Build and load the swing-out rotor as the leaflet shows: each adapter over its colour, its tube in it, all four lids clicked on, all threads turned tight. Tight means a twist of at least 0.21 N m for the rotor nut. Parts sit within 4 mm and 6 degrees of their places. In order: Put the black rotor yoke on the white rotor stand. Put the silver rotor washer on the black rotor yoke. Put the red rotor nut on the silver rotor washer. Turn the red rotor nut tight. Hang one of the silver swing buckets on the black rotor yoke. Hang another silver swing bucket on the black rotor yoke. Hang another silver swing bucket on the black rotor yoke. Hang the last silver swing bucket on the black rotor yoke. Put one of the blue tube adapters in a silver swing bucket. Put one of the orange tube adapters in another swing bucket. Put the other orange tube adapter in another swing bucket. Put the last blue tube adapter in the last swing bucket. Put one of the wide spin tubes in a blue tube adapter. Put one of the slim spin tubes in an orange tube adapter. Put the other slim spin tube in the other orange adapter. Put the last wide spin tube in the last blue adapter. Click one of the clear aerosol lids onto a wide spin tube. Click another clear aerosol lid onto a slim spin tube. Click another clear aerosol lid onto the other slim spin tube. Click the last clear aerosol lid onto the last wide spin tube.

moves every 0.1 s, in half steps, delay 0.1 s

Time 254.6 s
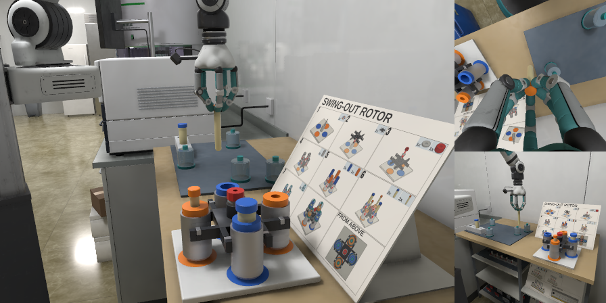C516 R494533474500600501587499550016t500485646i515495646m510514646r491513647l485495646e420399485

R536494402
R536494402
R536492402
R536492402
R536492402
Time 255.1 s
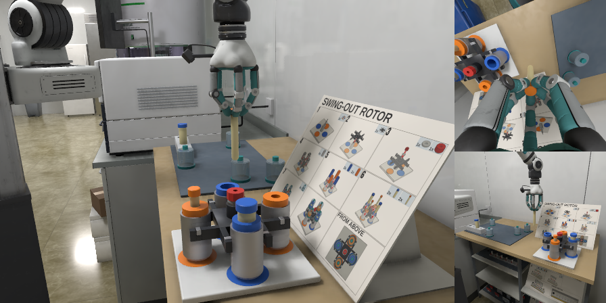C516 R504531447500600501586499550016t500485646i515495646m510514646r491513647l485495646e428405475

R536494402
R536494402
R535494404
R535496406
R532502413
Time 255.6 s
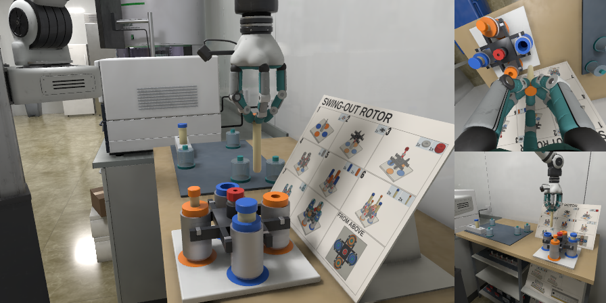C516 R515530420500600501586500550016t500485646i515495646m510514646r491513647l485495646e436414462

R527508425t500515492i486506492m489483489
R518514447
R509518467
R504512486
hold
